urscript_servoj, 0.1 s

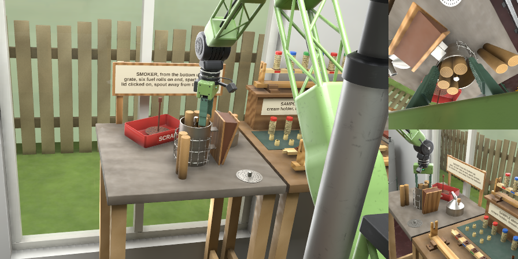R joints -6 34 101 0 46 -55, 840 76 153, 0 0 -100, -87 49 0, 68. Torso joints 575. Base. Camera -446 497 681, 88 -27 -39, -25 -96 9
servoj([-0.0970, 0.5887, 1.7550, -0.0002, 0.7956, -0.9563])
rq_move(88)
set_torso([0.575])
set_base([0.000, 0.000, 0.0000])

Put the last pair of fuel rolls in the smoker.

servoj([-0.0970, 0.5822, 1.7507, -0.0002, 0.8058, -0.9564])
set_base([0.000, 0.000, -0.0001])
